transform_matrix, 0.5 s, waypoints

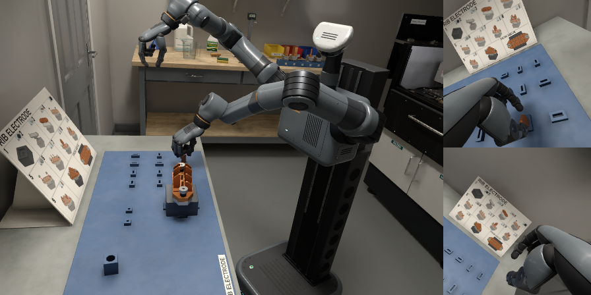R 592 -303 376, 0 0 -100, 95 -31 -1, 11, tips 17 27 123, 25 66 125, 6 44 75, -13 40 66. L 509 -196 60, -10 -11 -99, -99 7 9, 12, tips 17 -27 123, 25 -66 125, 6 -44 75, -13 -40 67. Base. Camera 991 779 650, -49 -74 -45, -85 51 9
right matrix: 0.311 0.950 -0.005 0.592 0.950 -0.311 0.003 -0.303 0.002 -0.005 -1.000 0.376; gripper: 0.011; thumb: 0.017 0.027 0.123; index: 0.025 0.066 0.125; middle: 0.006 0.044 0.075; ring: -0.013 0.040 0.066
left matrix: -0.061 -0.993 -0.101 0.509 -0.991 0.072 -0.114 -0.196 0.121 0.093 -0.988 0.060; gripper: 0.012; thumb: 0.017 -0.027 0.123; index: 0.025 -0.066 0.125; middle: 0.006 -0.044 0.075; ring: -0.013 -0.040 0.067
base: 0.000 0.000 0.000

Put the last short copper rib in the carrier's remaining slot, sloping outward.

right matrix: 0.311 0.950 -0.004 0.591 0.950 -0.311 0.003 -0.303 0.002 -0.005 -1.000 0.376; gripper: 0.012; index: 0.025 0.066 0.124
left matrix: -0.061 -0.993 -0.100 0.510 -0.991 0.073 -0.115 -0.196 0.121 0.092 -0.988 0.047; gripper: 0.005; thumb: 0.017 -0.032 0.123; index: 0.025 -0.061 0.125
